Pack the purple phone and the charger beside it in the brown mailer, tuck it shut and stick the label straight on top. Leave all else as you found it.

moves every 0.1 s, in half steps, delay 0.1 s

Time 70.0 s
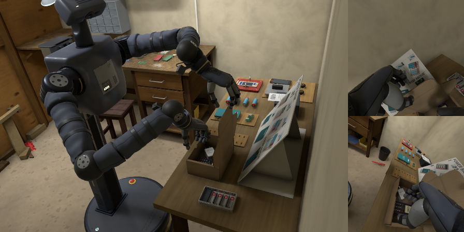C532 R499665457497600498565503576046t515517624i521577625m504577626r487577621l472579610e418641410 L530625456512599494411514544034t515478624i521429625m504429625r488428622l472426609e505592551

R493522452522470490500
R497526459523480488500
R501524471521486489500
R499520479517490489500
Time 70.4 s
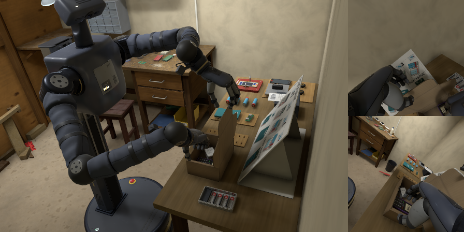C532 R498669448504599515548485587046t515517624i521577625m504577626r487577621l472579610e413643409 L529625456512599494411514544034t515478624i521429625m504429625r488428622l472426609e505592551

R498512489508494495500
hold
hold
R501500502
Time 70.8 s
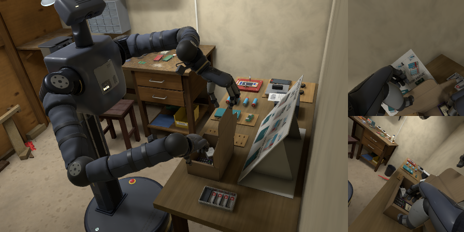C532 R498671446506598521544479587046t515517624i521577625m504577626r487577621l472579610e411646410 L529625456512599494411514544034t515478624i521429625m504429625r488428622l472426609e505592551

Rt500504500i500496500m500495499r500496500l500497500 L500500500t500496500i500503500m500503500r500504500l500504500
R500508500t500505500i500495500m500494500r500495500 L502508499t500495500i500504500m500504500r500505500l500505500
R500516500t500505500i500495500r500495500l500496500 L502516499t500495500i500504500r500505500l500505500
R500522500t500504500i500495500m500495500r500495500l500496500 L502522499t500496500i500504500m500504500r500505500l500505500
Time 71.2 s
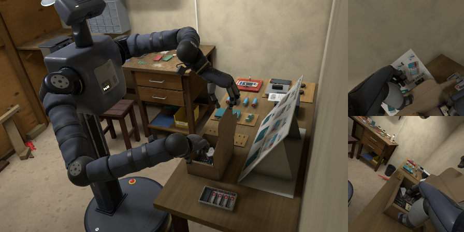C532 R498673446506598520544479587038t515520624i521573625m504573625r487574621l472577610e411646410 L530626456512599494411513544027t515474624i521432625m504432625r488432622l472430609e505593551

R500524500t500504500i500495500m500494500r500495500 L503522498t500496500i500504500m500504500r500505500l500505500
R500524500t500504500i500495500m500494500r500495500l501496500 L503524498t500496500i500504500m500504500r500505500l500505500
R500524500t500504500i500495500m500495500r500495500l501495500 L502524499t500496500i500504500m500504500r500505500l500505500
R500520500t500504500i500495500m500494500r500495500 L502520499t500496500i500504500m500504500r500505500l500505500
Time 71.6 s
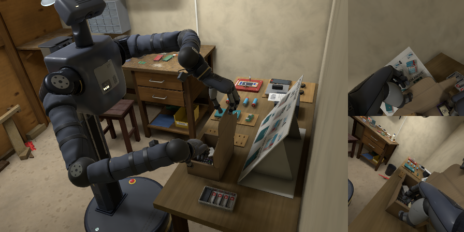C532 R499678446506598520544479587027t515525624i521567625m504566626r487568621l472572610e411648411 L530632455512599494411513544018t515470624i521436625m504436625r488438622l472436609e505595551

R500516500t500504500i500495500m500494500r500495500l500495500 L502514499t499496500i500505500m500504500r500505500l500505500
Rt500504500i500494500m500494500r500495500l500495500 Lt499496500i500505500m500504500r500505500l500505500
R500502500t500504500i500494500m500494500r500495500l500495500 L500502500t500496500i500505500m500504500r500505500l500505500
Rt500504500i500494500m500494500r500495500l500494500 Lt500495500i500505500m500504500r500505500l500505500
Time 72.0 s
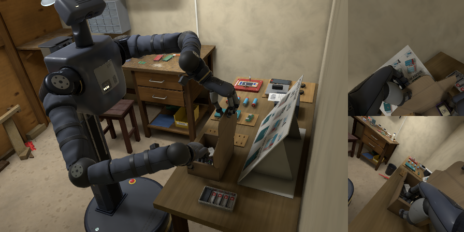C532 R499681446506598520544479587016t515529624i521561626m504559626r487562621l473566610e411649412 L531634455512599494411514544008t515465624i521442625m504441625r488444622l472442609e505597550

Rt500505500i500494500m500494500r500495500l500494500 Lt500495500i500505500m500504500r500505500l501504500
Rt500505500i500494500m500499499r500495500l500494500 Lt500495500i500505500m500504500
Rt500505500i500494500r500495500l500494500 Lt500500499i500504500m500504501r500500499
Rt500504499i500497499m500497499r500494500l500491500 Lt500498499m500502500r500502499
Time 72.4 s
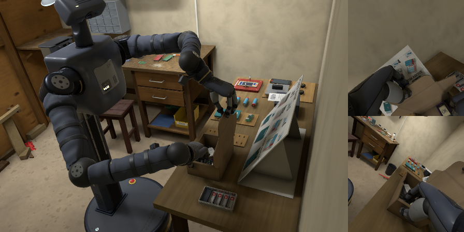C532 R499680446506598520544479587008t515533625i521555626m504556626r487556622l472559610e411649412 L531634455512599494411514544001t515463625i521447626m504446625r487447623l472446610e505597550

Rt501508497i499495497m500494498r500498499 Lt500492497i500503498m500500499
Rt501513495i499493496r501496499l501497499 Lt501486496i500505497m500500498r500501499
Rt502515495l502496499 Lt501483495i499506497m500501499r501502499
Rm500497499r501498499
